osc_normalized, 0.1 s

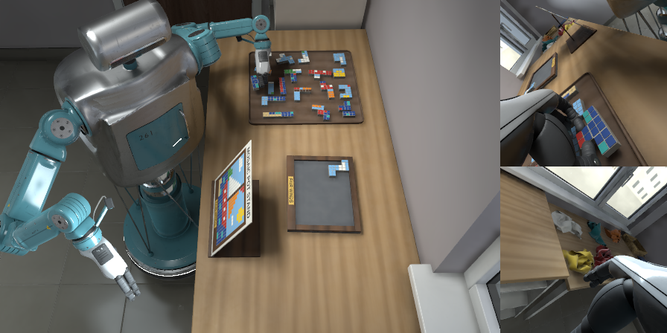R 473 -329 230, 0 0 -100, 100 0 0, 96, tips 15 -12 123, 21 106 124, 4 106 125. L 44 504 34, 0 0 -100, -85 53 0, 8, tips 18 -30 107, 19 -63 108, 6 -44 66. Base. Camera 1015 -354 1299, -45 36 -82, 65 76 -2

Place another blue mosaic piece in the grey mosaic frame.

[0.000, 0.000, 0.000, 0.000, 0.000, 0.000, -1.00, 0.000, 0.000, 0.000, 0.000, 0.000, 0.000, 0.000, 0.000, 0.000, 0.091, -0.042, 0.030, 0.001, 0.000, -0.014, 1.00, 0.000, 0.000, 0.000, 0.000, 0.000, 0.000, 0.000, 0.000, 0.000, 0.000, 0.000, 0.000]
